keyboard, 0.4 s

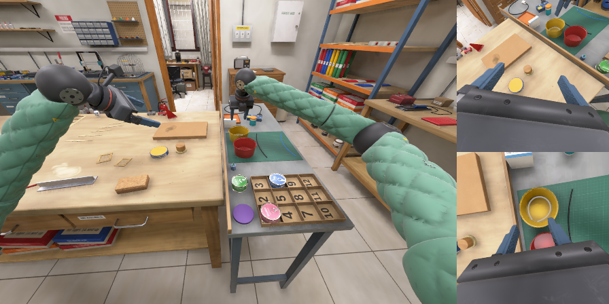R 54 328 751, -7 93 36, 99 2 15, 59. L -284 211 510, 39 60 70, 66 35 -67, 110. Camera 490, 0 60 80, 100 0 0

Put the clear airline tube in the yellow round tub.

R> d1 r3 s1 L> w1
